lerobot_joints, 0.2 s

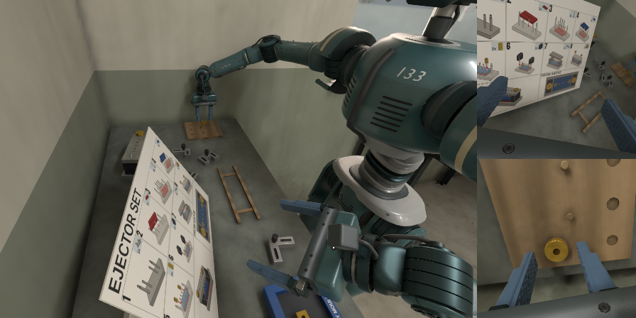R joints 72 76 -100 57 -78 65 -116, 388 -637 895, 0 0 -100, 100 9 0, 47. L joints 1 42 6 127 -97 63 -13, 429 190 1093, 52 -75 -40, -71 -64 28, 110. Torso joints 487. Base. Camera 584 407 1424, -28 -76 -58, -95 30 7
{"right_j1.pos": 72.0, "right_j2.pos": 75.5, "right_j3.pos": -100.4, "right_j4.pos": 57.4, "right_j5.pos": -78.1, "right_j6.pos": 64.5, "right_j7.pos": -115.5, "right_grip.pos": 43, "left_j1.pos": 0.7, "left_j2.pos": 41.6, "left_j3.pos": 6.1, "left_j4.pos": 127.4, "left_j5.pos": -96.9, "left_j6.pos": 62.7, "left_j7.pos": -12.7, "left_grip.pos": 100, "t1.pos": 487.4, "forward.pos": 0.0, "left.pos": 0.0, "turn_left.pos": 0.0}

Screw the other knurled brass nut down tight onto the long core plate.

{"right_j1.pos": 70.2, "right_j2.pos": 74.3, "right_j3.pos": -100.5, "right_j4.pos": 55.8, "right_j5.pos": -76.9, "right_j6.pos": 63.0, "right_j7.pos": -116.3, "right_grip.pos": 36, "left_j1.pos": 0.7, "left_j2.pos": 41.6, "left_j3.pos": 6.1, "left_j4.pos": 127.4, "left_j5.pos": -96.8, "left_j6.pos": 62.7, "left_j7.pos": -12.7, "left_grip.pos": 100, "t1.pos": 487.4, "forward.pos": 0.2, "left.pos": -0.1, "turn_left.pos": 0.0}
